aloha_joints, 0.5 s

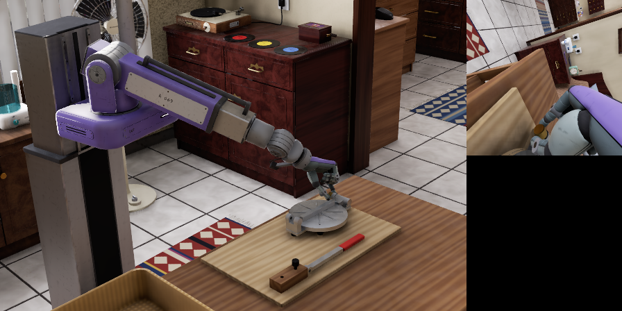R joints -21 68 78 40 -28 -101, 648 279 49, 55 -9 -83, 16 99 0, 1, tips 16 32 122, 16 63 122, 7 33 70, -8 28 65, -18 31 57. Torso joints 711. Base. Camera 1596 -1401 1054, -56 72 -41, 80 60 -4
[-0.364, 1.183, 0.078, 0.700, -0.481, -1.761, 0.01, 0.016, 0.032, 0.122, 0.016, 0.063, 0.122, 0.007, 0.033, 0.070, -0.008, 0.028, 0.065, -0.018, 0.031, 0.057, 0.711, 0.000, 0.000, 0.000]

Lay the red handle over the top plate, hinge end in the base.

[-0.364, 1.183, 0.078, 0.699, -0.481, -1.761, 0.07, 0.016, 0.028, 0.122, 0.016, 0.067, 0.123, 0.007, 0.033, 0.071, -0.008, 0.028, 0.066, -0.017, 0.031, 0.059, 0.711, 0.000, 0.000, 0.000]
